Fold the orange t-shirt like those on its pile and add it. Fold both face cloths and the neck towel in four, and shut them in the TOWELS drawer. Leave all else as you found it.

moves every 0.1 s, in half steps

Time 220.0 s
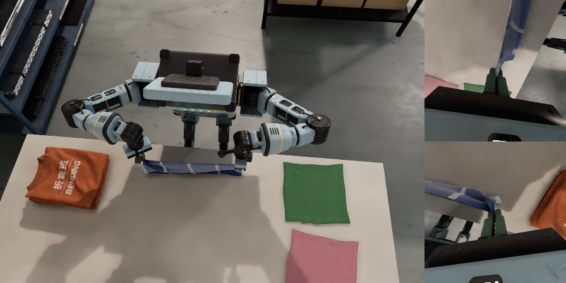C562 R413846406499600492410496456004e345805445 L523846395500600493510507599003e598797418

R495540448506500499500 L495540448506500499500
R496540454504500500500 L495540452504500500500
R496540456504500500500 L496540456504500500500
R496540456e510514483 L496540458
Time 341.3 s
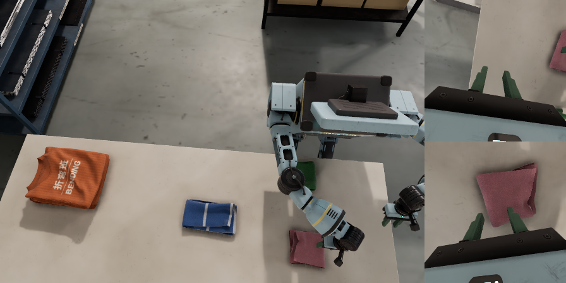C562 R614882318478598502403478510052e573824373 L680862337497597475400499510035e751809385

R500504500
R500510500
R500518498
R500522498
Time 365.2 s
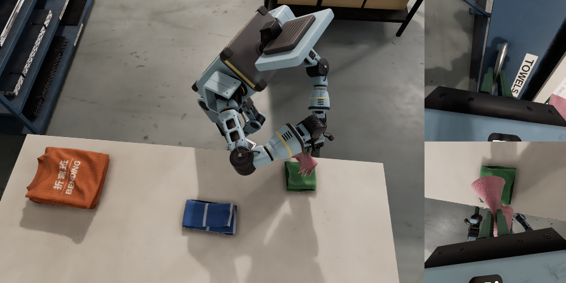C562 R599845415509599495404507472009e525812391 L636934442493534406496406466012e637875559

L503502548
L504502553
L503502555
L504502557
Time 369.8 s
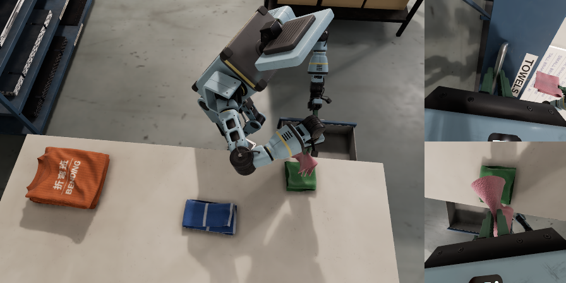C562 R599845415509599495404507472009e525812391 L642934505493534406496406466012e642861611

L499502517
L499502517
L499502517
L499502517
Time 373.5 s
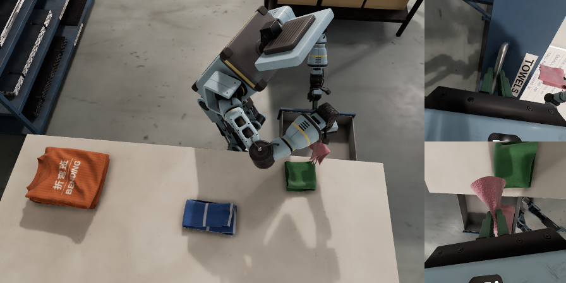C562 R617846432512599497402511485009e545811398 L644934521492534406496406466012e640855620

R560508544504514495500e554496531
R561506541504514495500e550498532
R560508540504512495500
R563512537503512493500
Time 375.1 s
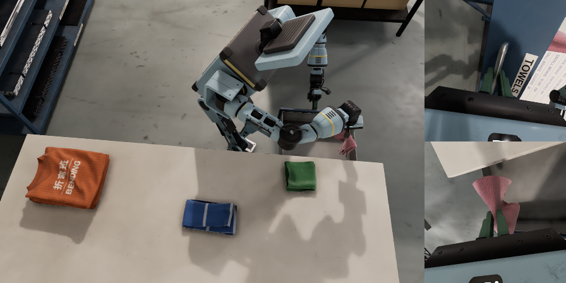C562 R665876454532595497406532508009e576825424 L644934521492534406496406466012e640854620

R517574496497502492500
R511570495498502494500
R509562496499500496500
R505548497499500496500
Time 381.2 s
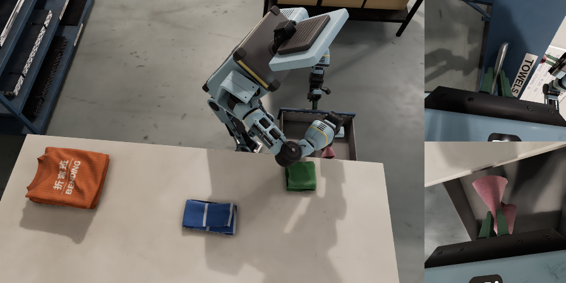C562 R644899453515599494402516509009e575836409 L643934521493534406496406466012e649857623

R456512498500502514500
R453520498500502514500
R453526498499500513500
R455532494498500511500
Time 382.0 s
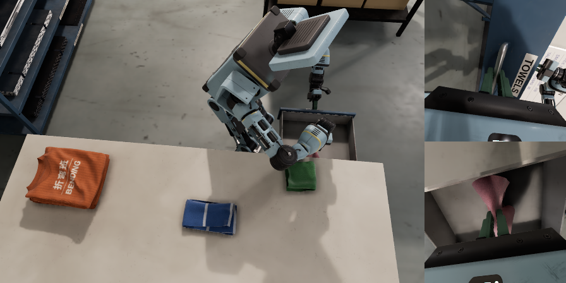C562 R629911450500600492400501509009e571840406 L643934521493534406496406466012e649857623

R529520486
R545518485497500499500
R552516485
R552516487499500498500
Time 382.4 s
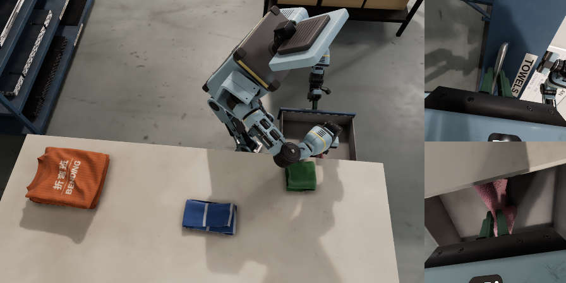C562 R639915447500600490400501509009e575842410 L643934521493534406496406466012e649857623

R549520491499500498500
R547522495499500498500
R543526496498500497500
R541528497499500496500
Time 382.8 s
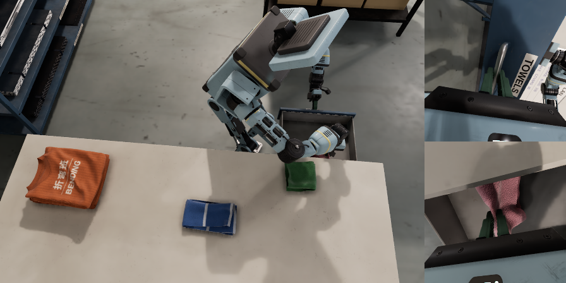C562 R649920446502599489400503509009e581844417 L643934521493534406496406466012e649857623

R538532496
R538532496499500496500
R535532498
R535532498499500496500
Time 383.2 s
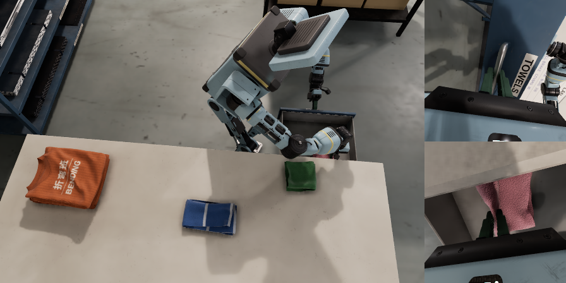C562 R657927445504599490401505509009e585848424 L643934521493534406496406466012e649857623

R535534498
R534536497499500496500
R532536498499500496500
R529532497499500496500
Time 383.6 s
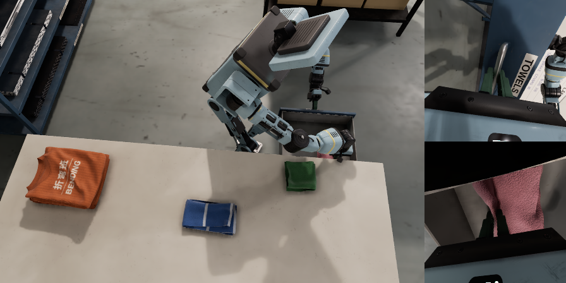C562 R664935445507599490401508509009e589852433 L643934521493534406496406466012e649857623

R523530499499500496500
R518522498
R512520499
hold
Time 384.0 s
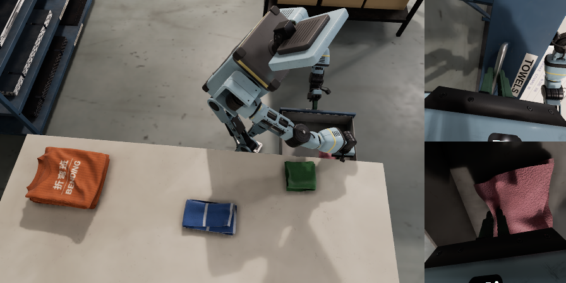C562 R667938444508599489401509509009e592854441 L643934521493534406496406466012e649857623

R502514499
R499514498501500497500
hold
hold
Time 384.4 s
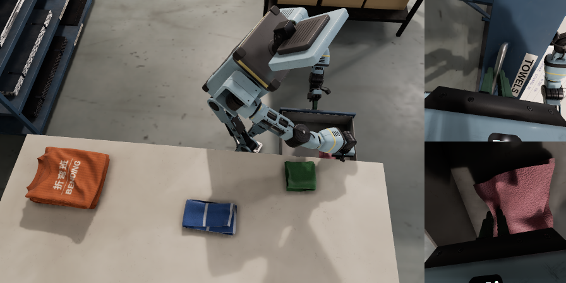C562 R667937444508599489401509509009e592854441 L643934521493534406496406466012e649857623

R497504499
R494494499
R491478501500500500500
R487462502
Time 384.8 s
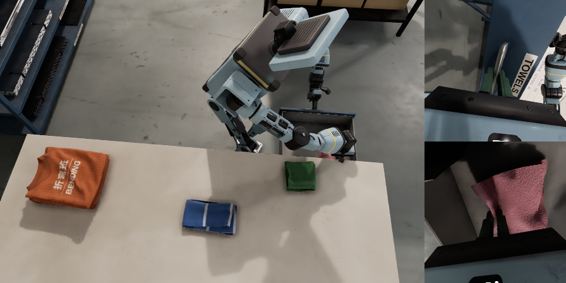C562 R666934445509599489401510509009e591853437 L643934521493534406496406466012e649857624

R482448502501500502500
R478444503
R474442505
R473442506502500503500
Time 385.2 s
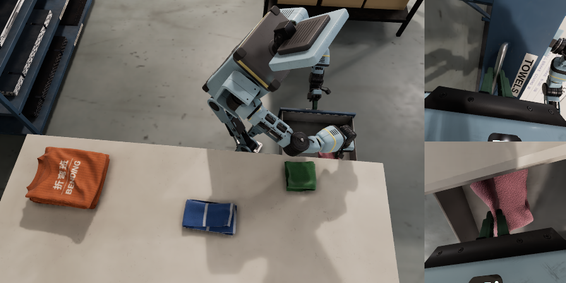C562 R661922446508599489401509509009e587847427 L643934521493534406496406466012e649857623

R471440507
R468438507502500503500
R464440507505500504500
R461442506
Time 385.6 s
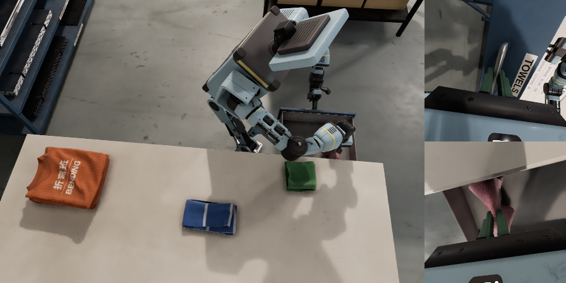C562 R654909447507599492401508509009e583840418 L643934521493534406496406466012e649857623

R458446509502500503500
R456452510502502503500
R455462508504502502500
R452474508505500504500
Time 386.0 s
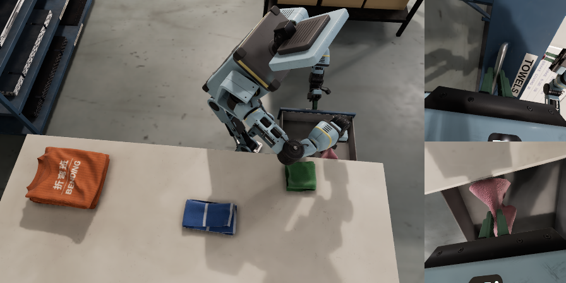C562 R645899449506600494401507509009e578835411 L643934521493534406496406466012e649857623

R449484507
R448492508501500504500
R445496508502500506500
R441498508
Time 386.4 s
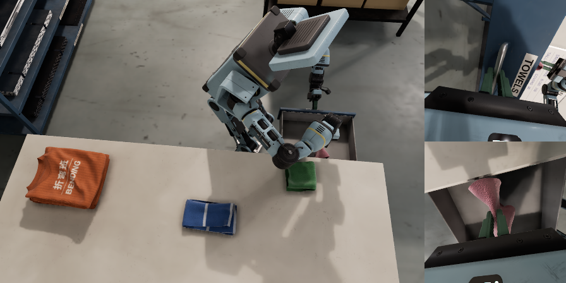C562 R633897451504600495400504509009e572835406 L643934521493534406496406466012e649857623

R438498507502500503500
R435498507503500505500e467494476
R438498507
R445498508501500504500
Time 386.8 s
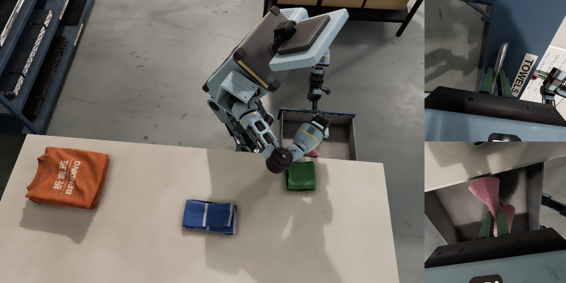C562 R620897452502600497400502509009e565834401 L643934521493534406496406466012e649857624

R457500504501500504500
R471502503
R484502501
hold
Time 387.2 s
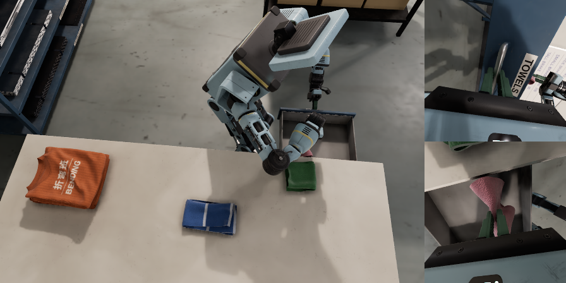C562 R615897453501600497400501509009e561835399 L643934521493534406496406466012e649857624

hold
hold
hold
hold
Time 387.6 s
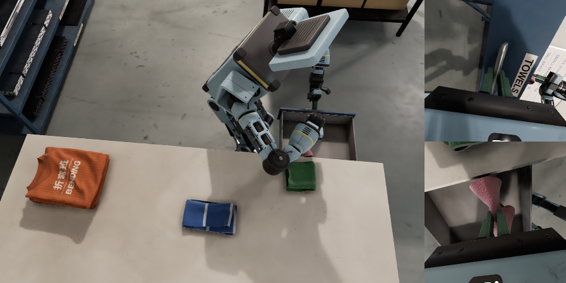C562 R615897453501600497400501509009e561835399 L643934521493534406496406466012e649857624

hold
hold
hold
hold
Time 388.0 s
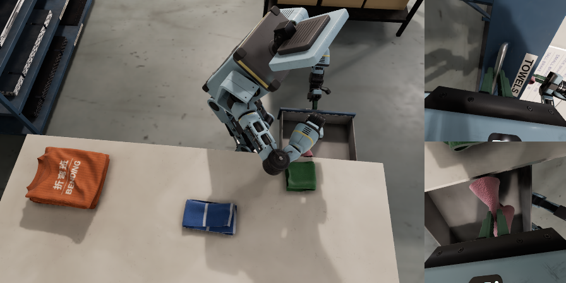C562 R615897453501600497400501509009e561835399 L643934521493534406496406466012e649857624

hold
hold
hold
hold
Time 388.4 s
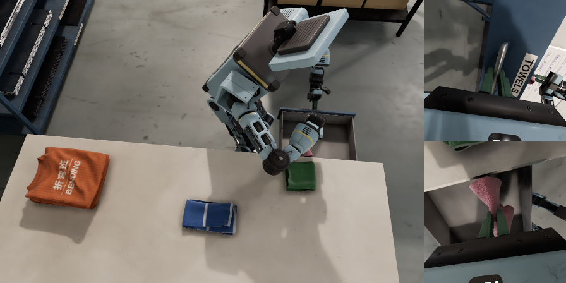C562 R615897453501600497400501509009e561835399 L643934521493534406496406466012e649857624

hold
hold
hold
hold
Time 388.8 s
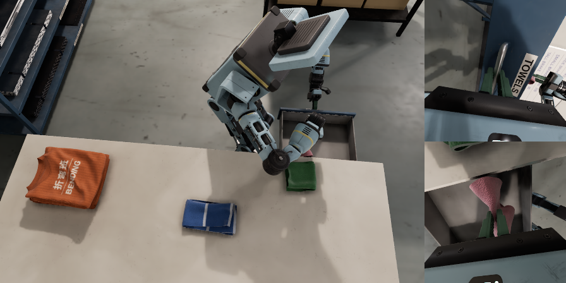C562 R615897453501600497400501509009e561835399 L643934521493534406496406466012e649857624

hold
hold
hold
hold
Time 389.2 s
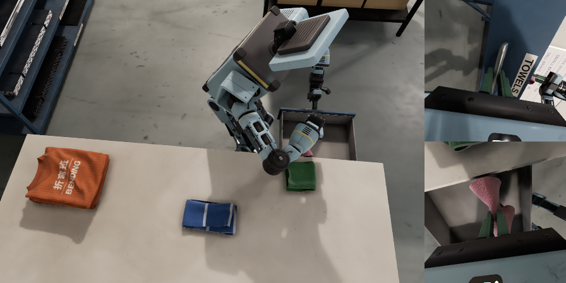C562 R615897453501600497400501509009e561835399 L643934521493534406496406466012e649857624

hold
hold
hold
hold
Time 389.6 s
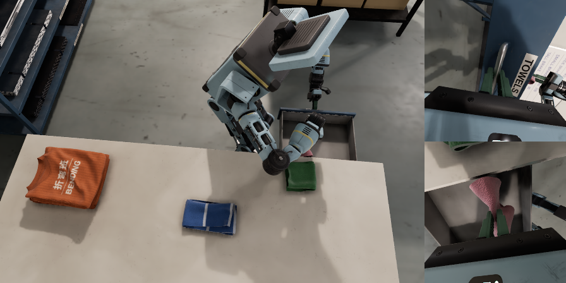C562 R615897453501600497400501509009e561835399 L643934521493534406496406466012e649857624

hold
hold
hold
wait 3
R504504499
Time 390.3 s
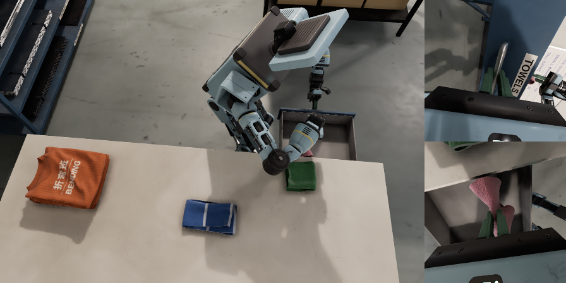C562 R615897453501600497400501509009e561835399 L643934521493534406496406466012e649857624

R511510498499500503500
R516516495499500506500
R522520493498502504500
R528524491498502504500
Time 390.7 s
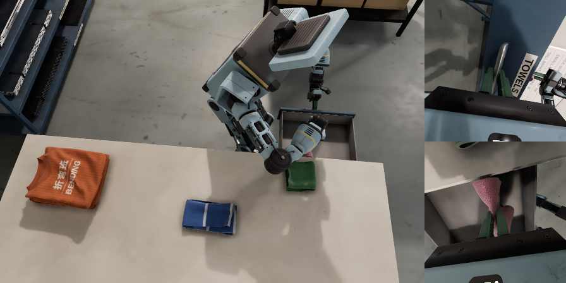C562 R618900452498600496400499510009e564836400 L643934521493534406496406466012e649857624

R532524491496500505500
R534520490
R537516490499500503500
R538514489499500503500
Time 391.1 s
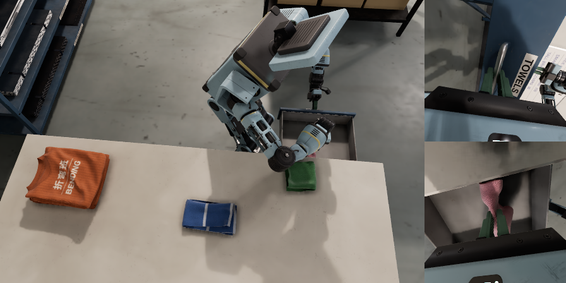C562 R625905450496600494401496510009e569838404 L643934521493534406496406466012e649857624

R541514490
R541514490498500501500
R541512490498500501500
R542512491498500501500
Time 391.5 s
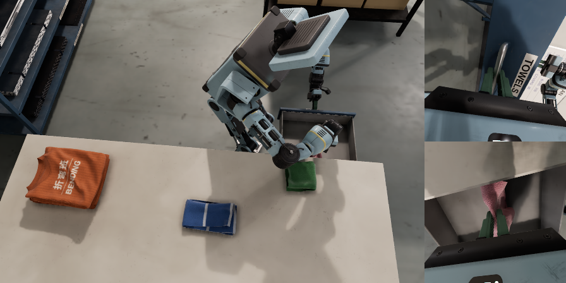C562 R634908447495600493401495510009e574839408 L643934521493534406496406466012e649857624

R542514494
R541518497499500498500
R541520497498500497500
R541520497499500496500
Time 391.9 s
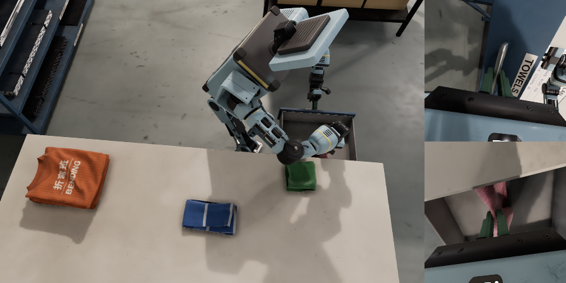C562 R643912446495600493401496510009e579841414 L643934521493534406496406466012e649857624

R541522497499500496500
R538524496499500496500
R537524497499500496500
R537526497498500494500
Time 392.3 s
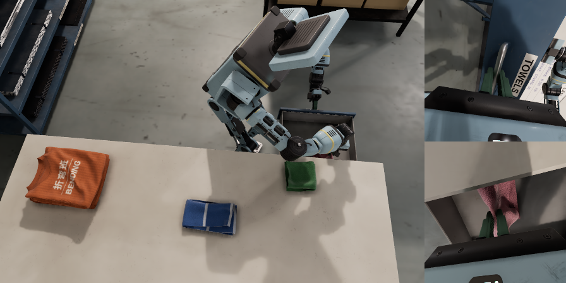C562 R652917445498600492400499510009e584843420 L643934521493534406496406466012e649857624

R534528497498500494500
R532532498500500493500
R532532498
R531532496499500496500
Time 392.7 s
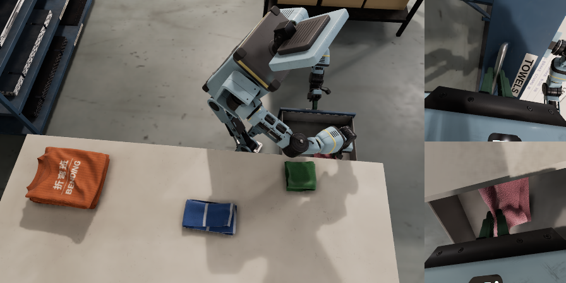C562 R659923445502600492401503510009e587847426 L643934521493534406496406466012e649857624

R531534499498500494500
R526536500500500493500
R525536498500500493500
R522534497
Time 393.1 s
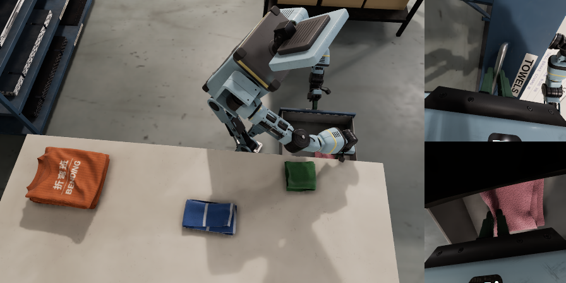C562 R665931444506600492401507510009e590850433 L643934521493534406496406466012e649857624

R519530500499500496500
R513522498499500496500
R509516499
R504510499
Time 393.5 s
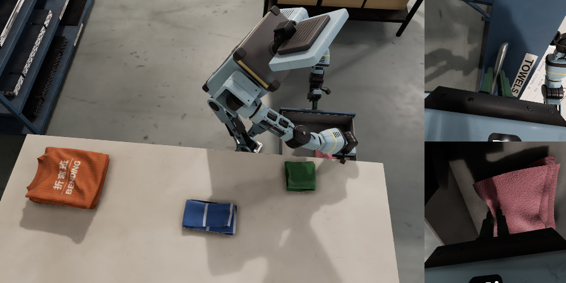C562 R668936444508599492401508509009e592853440 L643934521493534406496406466012e649857623

R500506500499500498500
R499504498
hold
R500500500500500500500
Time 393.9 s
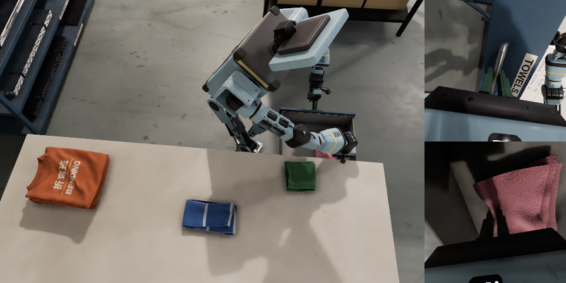C562 R668936444508599491401509509009e592853440 L643934521493534406496406466012e649857623

hold
hold
hold
R500500500500500500500
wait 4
R502502499
